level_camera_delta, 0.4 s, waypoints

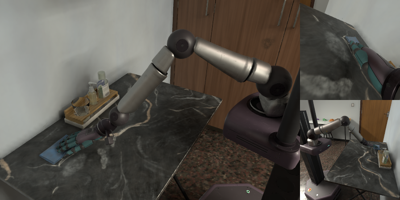R -272 759 760, -21 98 0, -97 -21 -8, 29, tips 56 104 74, 26 143 98, 4 152 103, -17 145 98, -40 123 85. Base. Camera 1483, 0 54 84, 100 0 0

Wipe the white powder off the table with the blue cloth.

R413504506501504496485t500500500i501500499m499489510r499500500l500500500 B500500500
